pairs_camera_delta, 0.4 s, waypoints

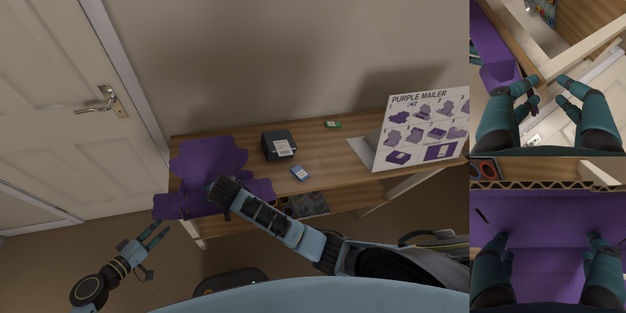R -46 125 661, -9 17 98, -98 16 -12, 112, tips 19 -66 130, 19 67 131, -19 66 131, -19 -66 131. L -256 247 611, 42 -39 82, -58 58 57, 25, tips 19 21 131, 19 -21 131, -19 -20 131, -19 21 131. Base. Head -12 53. Camera 1425, 0 -61 -80

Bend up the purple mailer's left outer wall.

R: position x=+1 y=+7 z=+8 rotation rx=-0.2 ry=+0.3 rz=+0.1 grip=-10 thumb thumb_x=+3 thumb_y=+10 thumb_z=+3 index index_x=+0 index_y=-13 index_z=+5 middle middle_x=+0 middle_y=+0 middle_z=+0 ring ring_x=+0 ring_y=+0 ring_z=+0 | L: position x=+10 y=-40 z=-20 rotation rx=-0.4 ry=+1.0 rz=+0.5 grip=+1 thumb thumb_x=+0 thumb_y=+0 thumb_z=+0 index index_x=+0 index_y=+0 index_z=+0 middle middle_x=+0 middle_y=-1 middle_z=+0 ring ring_x=+0 ring_y=+0 ring_z=+0 | base forward=+0 left=+0 turn_left=+0.0
